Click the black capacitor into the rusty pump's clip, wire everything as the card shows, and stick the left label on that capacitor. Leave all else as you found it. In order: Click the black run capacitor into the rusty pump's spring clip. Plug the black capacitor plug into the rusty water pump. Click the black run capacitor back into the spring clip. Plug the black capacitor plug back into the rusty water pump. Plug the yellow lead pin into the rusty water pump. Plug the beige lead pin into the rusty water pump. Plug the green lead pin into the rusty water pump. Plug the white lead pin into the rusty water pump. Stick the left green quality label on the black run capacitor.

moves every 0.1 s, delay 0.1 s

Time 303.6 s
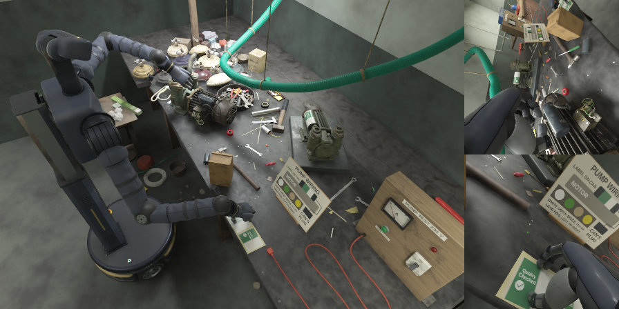C547 R498789418496600498589505545047t515515624i524577626m506578625r490541566l478539559e403754404 L431727578534587537426500568003t518466607i518439608m507456574r490460566l478461560e329679614

R496506498
R497506499m500501500
Ri500503500
Ri500501500m501499500
Rm501498500
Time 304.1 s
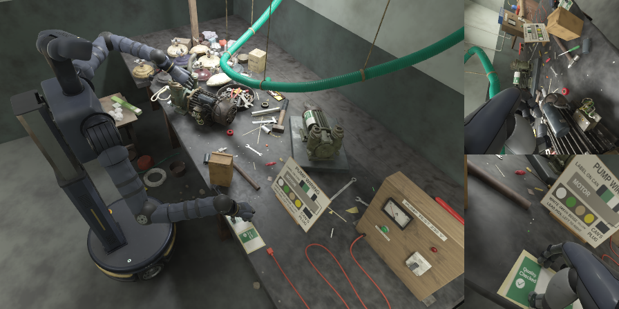C547 R498789418494600497589506545051t515515624i524582625m507580625r490541566l478539559e403754404 L432727578534587537426500568003t518466607i518439608m507456574r490460566l478461560e329679614

Ri500499500
Rm500498500
R498506499i500498500m500498500
R496506498m500498500
R494506497i500497500m500498500
R493505496i500495500
R494505497499499503500i500493500
Ri500492500
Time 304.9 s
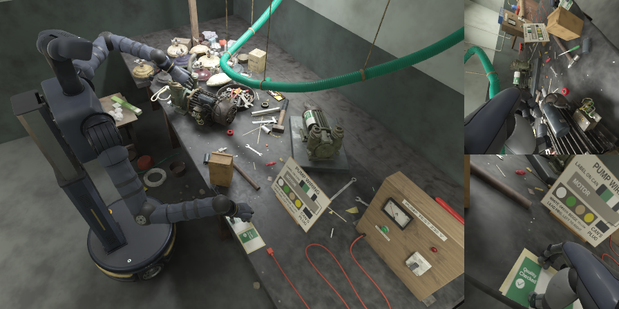C547 R496789417494600497589506545050t515515624i524583625m507578625r490541566l478539559e401754403 L432727578534587537426500568003t518466607i518439608m507456574r490460566l478461560e329679614

R498506499499500502500i500492500m499500500
Ri500492500
Ri499492500
hold
hold
R497505498i499494500
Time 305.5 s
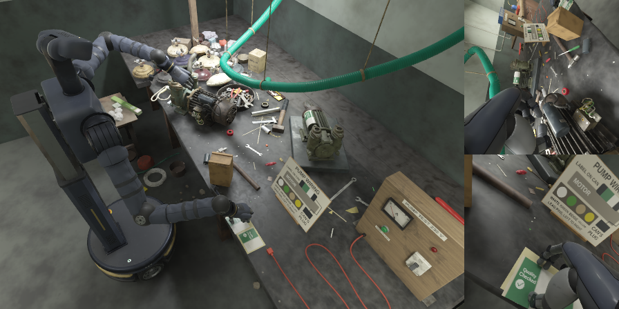C547 R496789417494600497589507545047t515515624i524578625m506578625r490541566l478539559e401754403 L432727578534587537426500568003t518466607i518439608m507456574r490460566l478461560e329679614

R495505497m501501500
R494505497
R493505497
R493505496i500497500
R494505496i500498500
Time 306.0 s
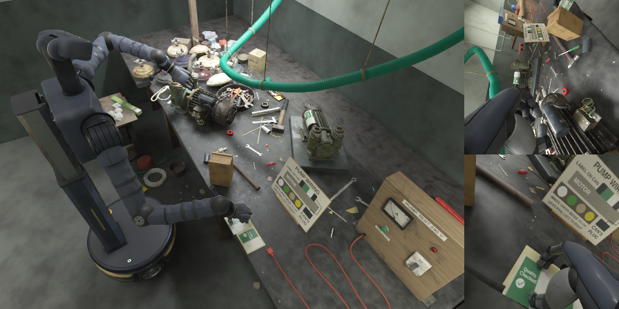C547 R494789416494600497589507545047t515515624i523576626m507579625r490541566l478539559e399755402 L432727578534587537426500568003t518466607i518439608m507456574r490460566l478461560e329679614

R494505497
R494505497i500498499
R495505497i500498499
R496505498
Ri500500501
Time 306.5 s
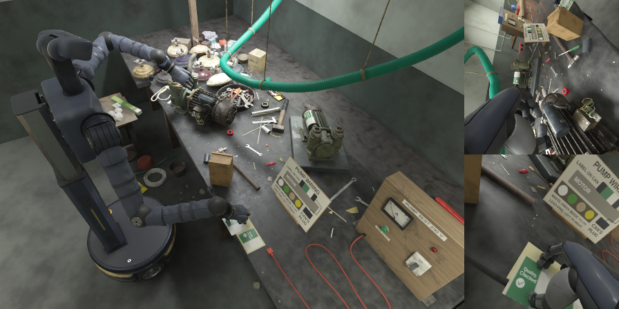C547 R492789415494600497589507546047t515515624i524575625m507580625r490541566l478539559e398755401 L432727578534587537426500568003t518466607i518439608m507456574r490460566l478461560e329679614

Ri500502501m499498501
Ri500503501
R498498498500500500500t500508500i500495500m500492500
R496487497501500498500t500512500m500488500
R494481496503501494500m500489500
